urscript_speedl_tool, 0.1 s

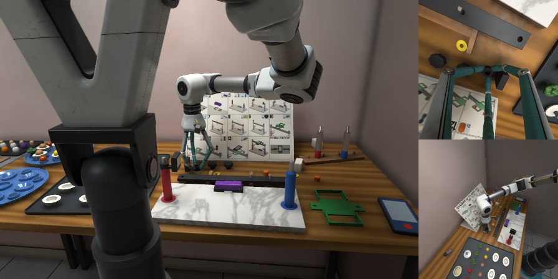R -68 438 886, 0 100 0, -96 0 28, 20, tips 0 -17 199, 13 7 199, -15 9 199. Base. Camera 1253, -2 35 93, 100 5 0

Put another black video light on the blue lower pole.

speedl(in_tool([0.000, 0.000, 0.000, 0.00, 0.00, 0.00]), a=5)
rq_move(247)
set_thumb([0.000, 0.000, 0.000])
set_index([0.000, 0.000, 0.000])
set_middle([0.000, 0.000, 0.000])
set_base([0.000, 0.000, 0.00])
